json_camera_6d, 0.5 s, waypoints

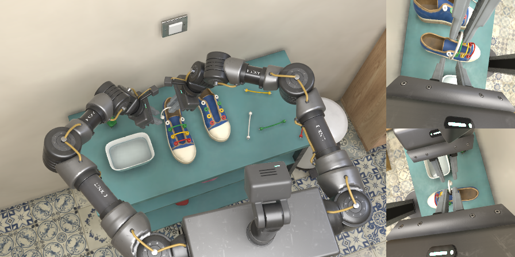R -72 -71 1838, -51 45 73, -27 -89 36, 10. L -124 -38 1876, 48 24 85, 27 87 -40, 27. Base. Camera 2674, 3 -38 -92
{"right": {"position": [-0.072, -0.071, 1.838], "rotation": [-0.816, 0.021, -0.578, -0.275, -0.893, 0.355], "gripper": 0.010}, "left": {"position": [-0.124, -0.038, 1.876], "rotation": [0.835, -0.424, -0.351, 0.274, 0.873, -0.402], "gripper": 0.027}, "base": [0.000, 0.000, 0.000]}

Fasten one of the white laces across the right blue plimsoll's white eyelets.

{"right": {"position": [-0.072, -0.072, 1.838], "rotation": [-0.816, 0.021, -0.578, -0.275, -0.893, 0.356], "gripper": 0.001}, "left": {"position": [-0.114, -0.040, 1.881], "rotation": [0.652, -0.507, -0.564, 0.268, 0.850, -0.453], "gripper": 0.024}, "base": [0.000, 0.000, 0.000]}
